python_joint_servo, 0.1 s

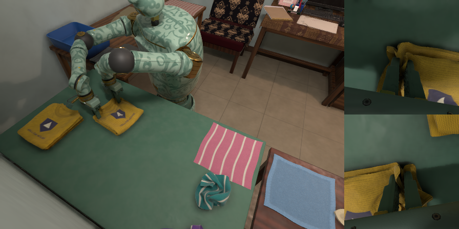R joints 104 6 -97 76 -110 88 24, 550 52 779, -5 18 -98, 32 -93 -19, 10. L joints 130 -2 -123 106 132 -74 132, 416 6 779, -5 17 -98, -32 93 18, 9. Torso joints 168. Base. Camera 616 765 1541, -40 -50 -77, -81 58 3
right.servo_j([1.818, 0.099, -1.691, 1.322, -1.922, 1.529, 0.427])
right.gripper.move(0.010)
left.servo_j([2.272, -0.032, -2.152, 1.847, 2.300, -1.289, 2.303])
left.gripper.move(0.009)
torso.move(0.168)
base.move(0.000, 0.000, 0.000)

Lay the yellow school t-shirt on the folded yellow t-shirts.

right.servo_j([1.811, 0.093, -1.692, 1.313, -1.921, 1.526, 0.425])
right.gripper.move(0.006)
left.servo_j([2.267, -0.031, -2.158, 1.843, 2.307, -1.296, 2.296])
left.gripper.move(0.005)
